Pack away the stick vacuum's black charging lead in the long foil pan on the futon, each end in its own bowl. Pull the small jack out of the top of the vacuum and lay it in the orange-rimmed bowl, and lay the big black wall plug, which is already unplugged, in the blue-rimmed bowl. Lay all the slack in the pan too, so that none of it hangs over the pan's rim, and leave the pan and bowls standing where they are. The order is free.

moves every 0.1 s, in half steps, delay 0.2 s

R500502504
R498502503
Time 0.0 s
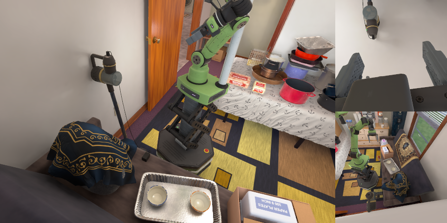C539 R531566463430567524469502405094e590549500

R493498505497500498500
R485492510489502496500
R475484516481504494500
R464478519475506491500
R454472525469510490500
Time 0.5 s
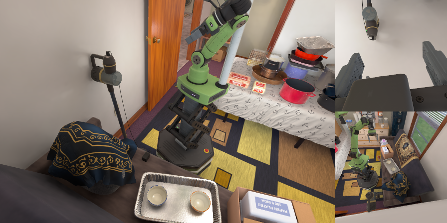C539 R529564464432571520467495406094e588547502

R442468530464512487500
R431464537458514486500
R419464547452516483500
R407464556448520483500
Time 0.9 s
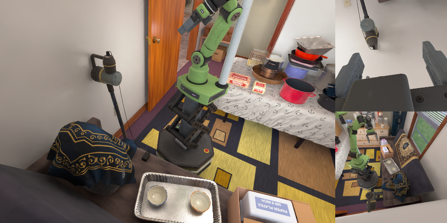C539 R517557470440580506459476412094e577541511

R394468567446522482500
R382474577444526481500
R374484588444530478500
R369498597442532477500
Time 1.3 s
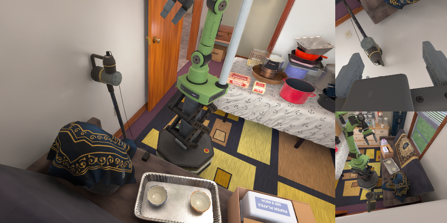C539 R496550483451585483441452435094e560537527

R364514605442534477500
R361530615445538476500
R362548620448540474500
R368568623450540475500
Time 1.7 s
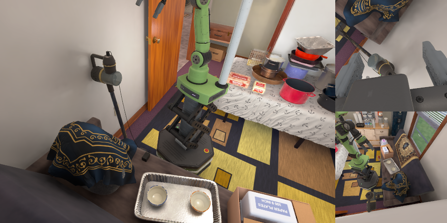C539 R472550501457582462423445468094e540541546

R376586621455540475500
R388598619459542475500
R401610612463540472500
R415618604468538475500
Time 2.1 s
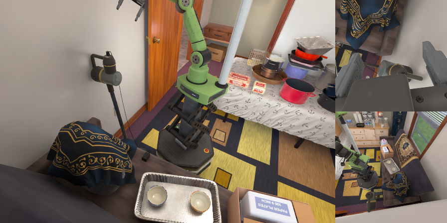C539 R442568530459573445409460515094e522554563

R429622595472536476500
R445616584478532478500
R458610573481528480500
R468598558485524482500
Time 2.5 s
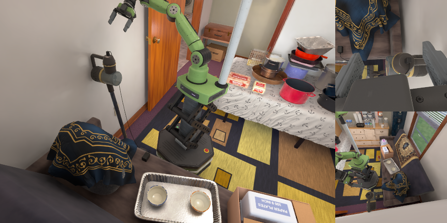C539 R427590548457568441411481542094e512571575

R479584546487520486500
R486566533491514491500
R495546522495510493500
R499526511
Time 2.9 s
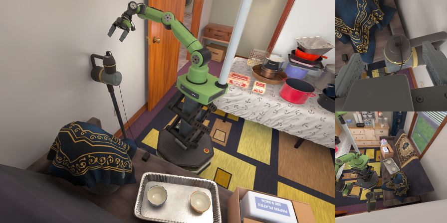C539 R421611561456567440418498558094e508581580

hold
R503502499
hold
hold
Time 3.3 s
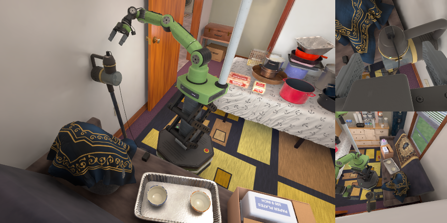C539 R420614562456567440420500559094e507583581

hold
hold
R506500497
hold
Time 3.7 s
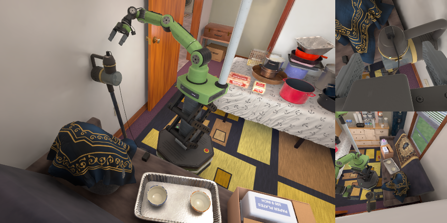C539 R420614562456567440420500559094e507583581

R505500498500502500500
hold
R503500499500500500500
R503502499500500500460
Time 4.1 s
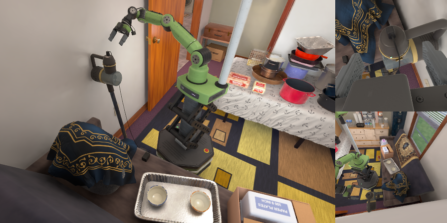C539 R420614562455567441420500560094e508582581

R498508495496496503460
R492516486489492508460
R483528477480486512500
R477534471473482515500e465580501
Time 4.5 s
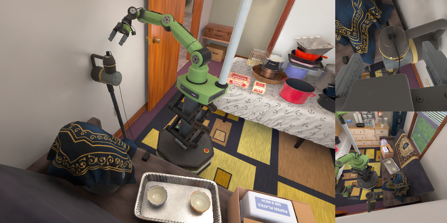C539 R420614562456565439419500558094e507585582

R474538465475482516462e458588488
R472538459479484513500e453582469
R476534457485490510500e462560465
R481528460
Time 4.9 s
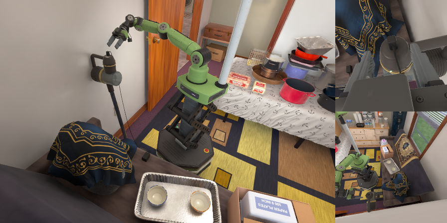C539 R414622554459548422412500547050e498603580

R487520465497498501500
R490516469
R493512480
R498506492
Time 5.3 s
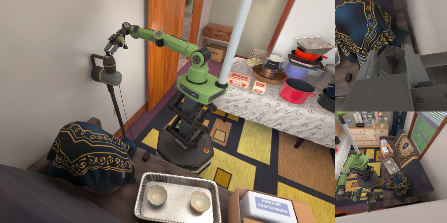C539 R410627548460544420411501545042e494608574

hold
hold
R504500497500500500460
R503502495500500500460
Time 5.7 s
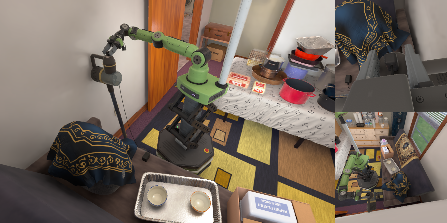C539 R409628546460544420411501545042e493609573

R505502496499500502460
hold
R503500502500500500462
hold
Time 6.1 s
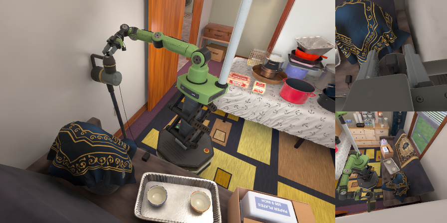C539 R409628545460544419411500545030e494608574

hold
hold
hold
hold
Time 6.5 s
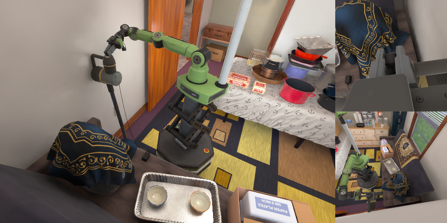C539 R409628546460544419411501545017e493609574

R504492497502500501500
R504484497
R503474499502502501500
R504464500
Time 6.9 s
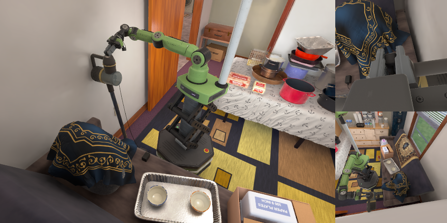C539 R409628545460544420411501545017e494608574

R513472498
R515468497
R517468498
R517472498
